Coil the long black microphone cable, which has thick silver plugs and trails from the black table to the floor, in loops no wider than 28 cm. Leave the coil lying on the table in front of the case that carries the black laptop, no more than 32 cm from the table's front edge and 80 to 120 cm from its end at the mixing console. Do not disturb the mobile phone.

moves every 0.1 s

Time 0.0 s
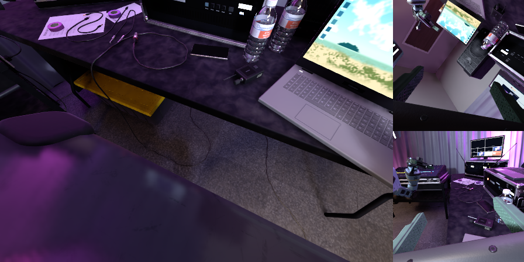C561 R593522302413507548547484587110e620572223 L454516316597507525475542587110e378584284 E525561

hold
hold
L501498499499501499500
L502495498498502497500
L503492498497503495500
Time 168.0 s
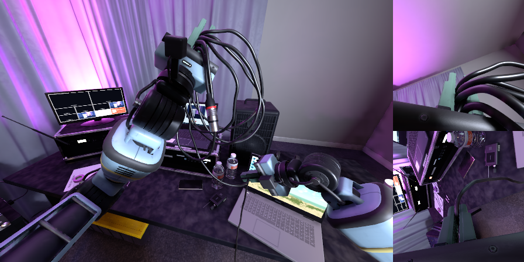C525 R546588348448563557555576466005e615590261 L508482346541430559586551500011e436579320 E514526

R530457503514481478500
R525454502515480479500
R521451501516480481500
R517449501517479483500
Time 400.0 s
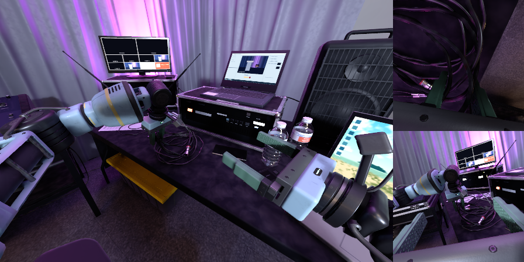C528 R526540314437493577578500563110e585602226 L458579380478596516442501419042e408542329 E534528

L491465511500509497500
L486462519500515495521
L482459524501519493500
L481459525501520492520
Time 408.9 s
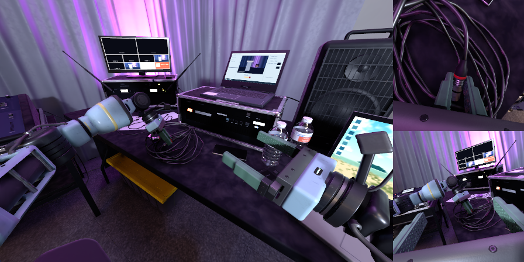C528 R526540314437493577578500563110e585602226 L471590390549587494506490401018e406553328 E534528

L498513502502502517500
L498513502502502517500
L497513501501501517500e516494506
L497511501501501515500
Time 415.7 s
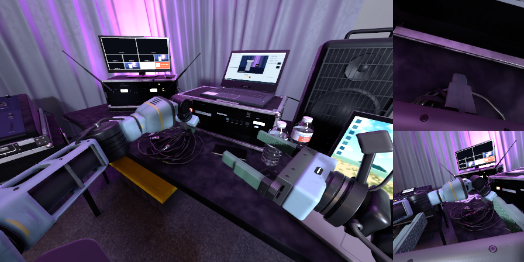C528 R526539314437493577577500563110e585602226 L496593423523586546586505448000e440552335 E534528

L496500495
hold
hold
L500501500
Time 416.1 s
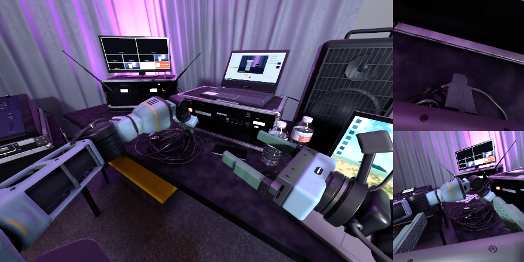C528 R526540314437493577578500563110e585602226 L495593422523586546585505448000e437552335 E534528

hold
L502499503
L504497506
L504489506
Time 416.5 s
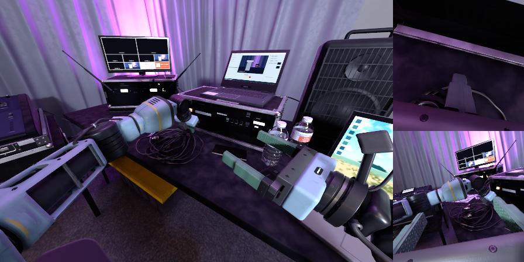C528 R526540314437493577578500563110e585602226 L495593423523586546585505448000e440552335 E534528

L503481503
L501475500
L500471499
L499470498
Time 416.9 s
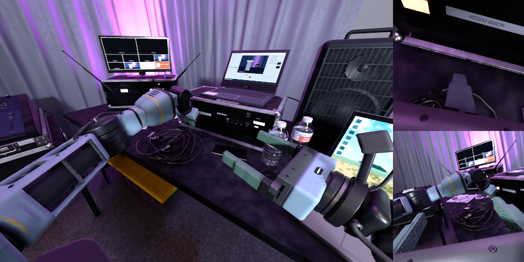C528 R526540314437493577578500563110e585602226 L496582424523586546585505448000e442547335 E534528

L497470497500501500510
L489470494501507503509
L479470489501515508519
L469470484501522512500e472484497
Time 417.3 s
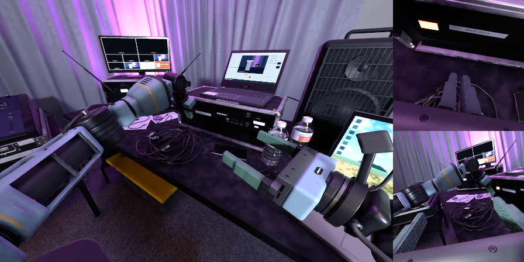C528 R526540314437493577578500563110e585602226 L491569421523587544579510439012e438541335 E534528

L464470481502526514522e467483496
L460470480502528515500
L460472480501529515514
L462472480501529515500
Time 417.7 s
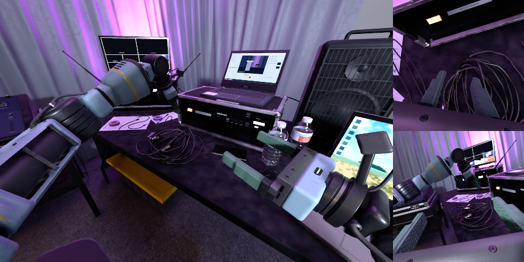C528 R526540314437493577578500563110e585602226 L475556412521591536543525413048e424535333 E534528

L464475481502530514514
L469481483502531513500
L473487484502532512515
L475490485502533512500
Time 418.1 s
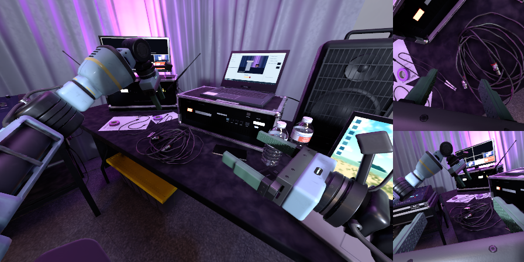C528 R526540314437493577577500563110e585602226 L461547404519594529493531405076e415532330 E534528

L475490485502533511515
L476489486502533511500
L476490486502533512515e488493493
L475490485502533512500e486493492
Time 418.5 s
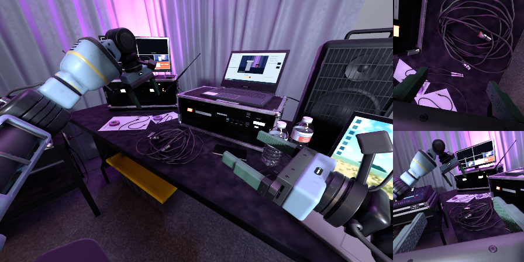C528 R526539314437493577578500563110e585602226 L450542398517596523443528423104e410530328 E534528

L475490486502531511500
L485493491501520506500
L495499497500507502500
hold
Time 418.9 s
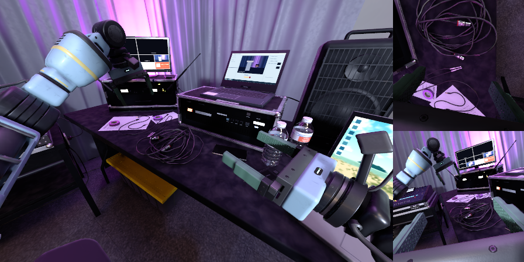C528 R526540314437493577578500563110e585602226 L443540394514597520420523445105e406529326 E534528

L500500501500500500500
L500500500
L501502499501499501485
L499513494504494508500
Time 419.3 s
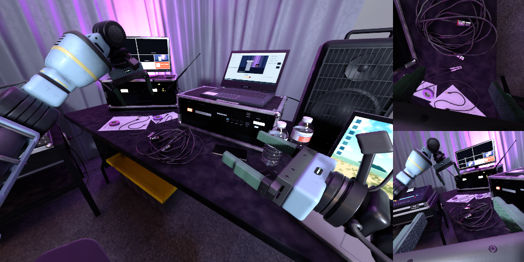C528 R526540314437493577578500563110e585602226 L443541393512597521420522444105e406529326 E534528

L498526487507489515470
L498532482509486518500
L497533481509485519460
L497532481509485519460
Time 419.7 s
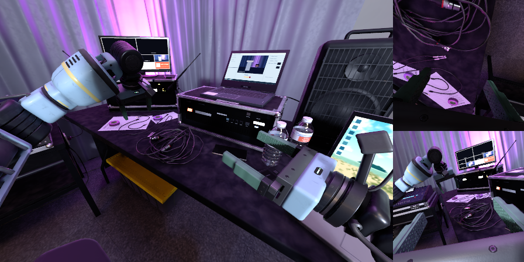C528 R526540314437493577578500563110e585602226 L442555386478592533430509429081e399535324 E534528

L498531481509486518460e500506500
Re500499500 L498528483508487517472e503496501
L498525484507488515500e507486501
L499524484506488515485e511479502
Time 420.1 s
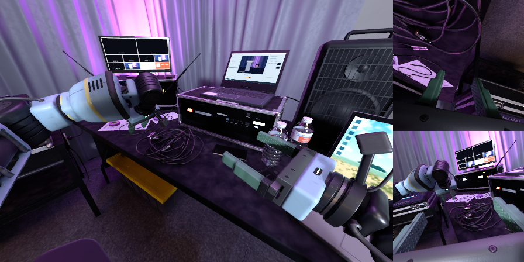C528 R526540314437493577578500563110e585602226 L441567378449578537443502418039e400535324 E534528

L498524484506488515500e517477504
L498523484506488515500e521478505
L497516489504492510500e515484503
hold
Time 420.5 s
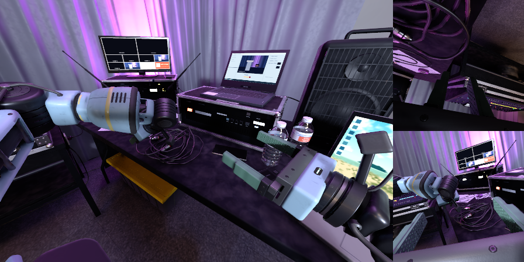C528 R526540314437493577578500563110e585602226 L440575373431564535455500411031e407526326 E534529

L499501499
hold
L501501500500500500497
L499508500501500501500
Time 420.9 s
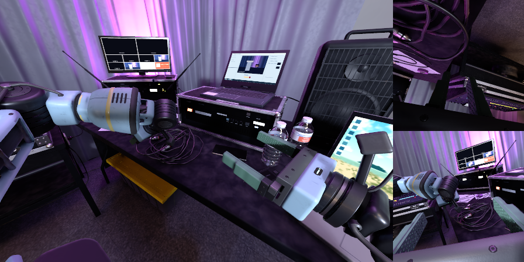C528 R526540314437493577578500563110e585602226 L440575373431564535455500411028e408525326 E534528

L498517501502501503497
L497523501502501505500
L498524501502501505500
L498521501502501503500
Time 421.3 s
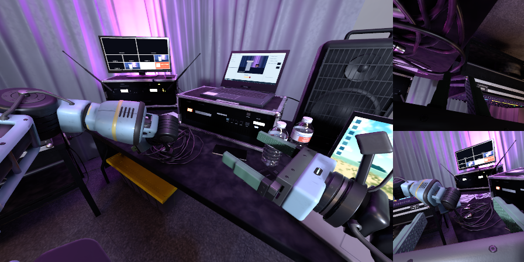C528 R526540314437493577578500563110e585602226 L439585373428558538454500411025e410529328 E534528

L499516500501501501497
L500513500
L500512500
L500508500
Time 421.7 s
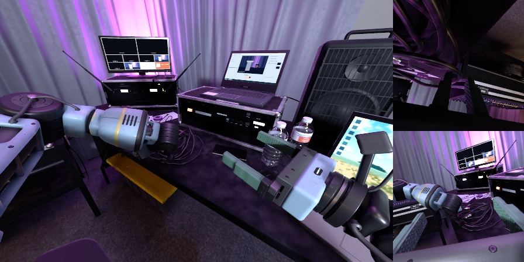C528 R526540314437493577578500563110e585602226 L439590373428557539453500412022e411532329 E534528

hold
hold
L500500500500500500478
L500500500
hold
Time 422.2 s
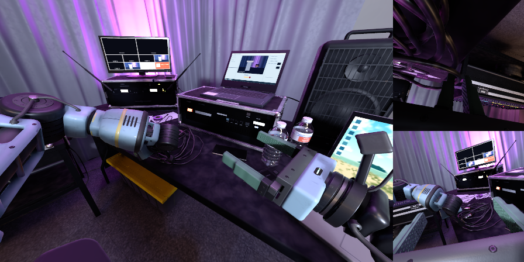C528 R526540314437493577578500563110e585602226 L439591373428557539453500412007e411532329 E534528

hold
hold
hold
L499499501500500500517
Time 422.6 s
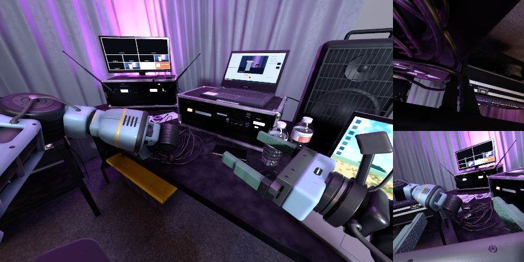C528 R526540314437493577578500563110e585602226 L439591373428557539453500412006e411532329 E534528

L497499502500501500500
L495498505500507500500
L495498507500514500500e478507492
L495497507500518500500e472512489
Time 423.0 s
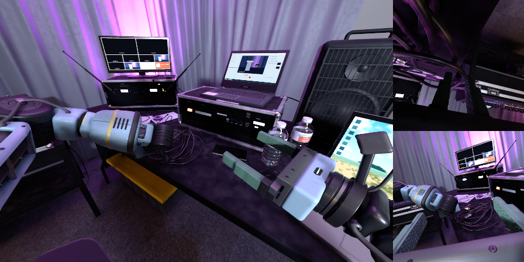C528 R526540314437493577578500563110e585602226 L437590376434558548441500419023e406533327 E534528

L494497507500519501500e470514487
L494497507501519500500e470512484
L495498506501517500500e473512485
L497498504500510500500e483510491
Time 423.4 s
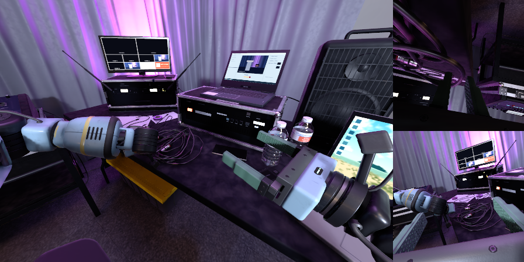C528 R526540314437493577577500563110e585602226 L434589378449557564422500437023e393538320 E534528

hold
hold
L500500500500500500478
L500500500
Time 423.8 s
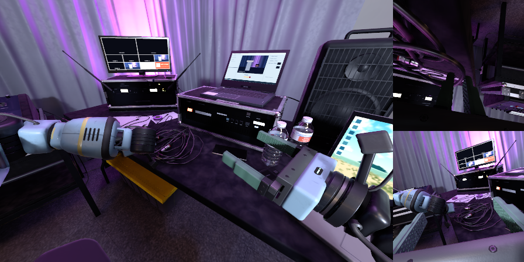C528 R526540314437493577578500563110e585602226 L434588378450558564421500438009e391540320 E534528

hold
hold
hold
hold
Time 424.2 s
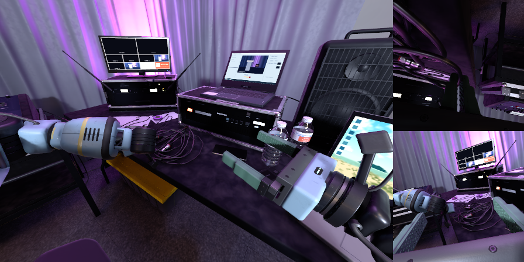C528 R526540314437493577578500563110e585602226 L434588378450558564421500438006e391540320 E534528

L505493498
L511487497
L516490496500498500500
L519498496500495500500
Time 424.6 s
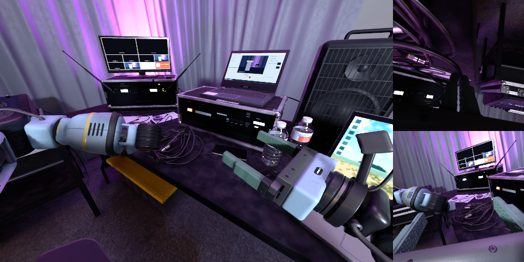C528 R526540314437493577578500563110e585602226 L440585377448558563423500437006e395538322 E534528

L520502496500494500500
L521503496499495499500
L521502496499495499500
L519502497499495499500
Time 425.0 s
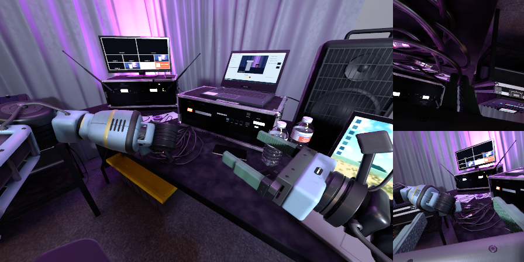C528 R526540314437493577578500563110e585602226 L449586375443558558428500430006e406536327 E534528

L512502498
hold
hold
hold
L503501499499500499500
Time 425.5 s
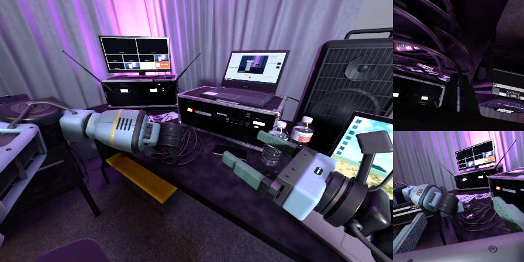C528 R526540314437493577578500563110e585602226 L451586375443559557429500429006e409536329 E534528

L505503498498500497500
L506504498497500497500
L506504497496500497500
L506503497496500497500
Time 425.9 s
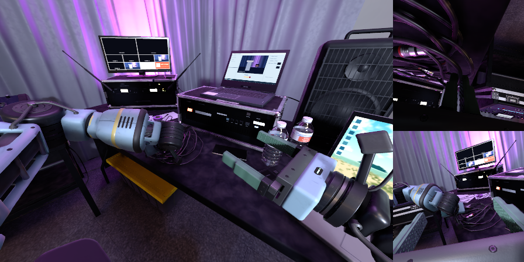C528 R526540314437493577578500563110e585602226 L453588374445564554429500429006e410536329 E534528

L506503497497500497500
L504502498
hold
hold
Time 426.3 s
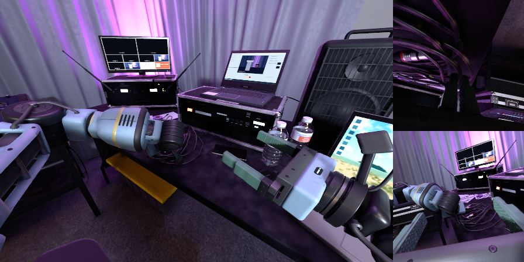C528 R526540314437493577578500563110e585602226 L455588373447567553429500429006e410536329 E534528

L500500500500500500516
hold
hold
hold
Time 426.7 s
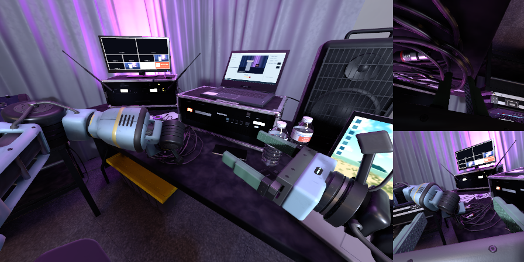C528 R526540314437493577578500563110e585602226 L455588373447567553429500429022e410536329 E534528

L500499500
L500493500
L500486500500500500503
L499482501499500499500
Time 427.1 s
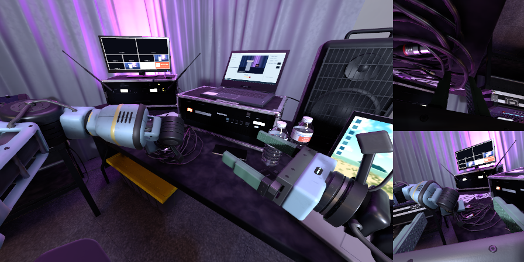C528 R526540314437493577578500563110e585602226 L455584373447567552429500429025e410535329 E534528

L499478501499501498506
L499469503496504496500
L498460507493506493515
L494458513490508490500e480487488
